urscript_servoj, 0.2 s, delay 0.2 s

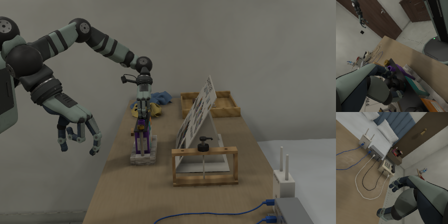R joints 162 62 35 115 68 -1 -35, 472 -361 307, -1 0 -100, 98 -19 -1, 55, tips 12 6 104, 20 73 105, 5 73 106, -8 34 56. L joints 129 46 -14 70 -39 -65 -92, 463 433 158, 0 0 -100, -14 99 0, 28, tips 13 -19 104, 20 -59 105, 5 -60 105, -8 -35 48. Torso joints 751. Base. Camera 760 -1199 603, -12 96 -26, 99 11 -5
servoj([2.8316, 1.0741, 0.6079, 2.0066, 1.1797, -0.0205, -0.6021]) # right
rq_move(82) # right
set_thumb([0.012, 0.006, 0.104]) # right
set_index([0.020, 0.073, 0.105]) # right
set_middle([0.005, 0.073, 0.106]) # right
set_ring([-0.008, 0.034, 0.056]) # right
servoj([2.2492, 0.8006, -0.2516, 1.2154, -0.6815, -1.1290, -1.6120]) # left
rq_move(166) # left
set_thumb([0.013, -0.019, 0.104]) # left
set_index([0.020, -0.059, 0.105]) # left
set_middle([0.005, -0.060, 0.105]) # left
set_ring([-0.008, -0.035, 0.048]) # left
set_torso([0.751])
set_base([0.000, 0.000, 0.0000])

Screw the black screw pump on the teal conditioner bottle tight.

servoj([2.8328, 1.0747, 0.6080, 2.0078, 1.1809, -0.0209, -0.6017]) # right
rq_move(81) # right
set_thumb([0.012, 0.006, 0.105]) # right
set_middle([0.005, 0.072, 0.106]) # right
servoj([1.9111, 0.7300, 0.0545, 0.7990, -0.8204, -1.7124, -1.9965]) # left
rq_move(212) # left
set_thumb([0.013, -0.040, 0.098]) # left
set_index([0.019, -0.050, 0.103]) # left
set_middle([0.005, -0.049, 0.102]) # left
set_ring([-0.008, -0.036, 0.047]) # left
set_base([0.000, 0.000, 0.0002])
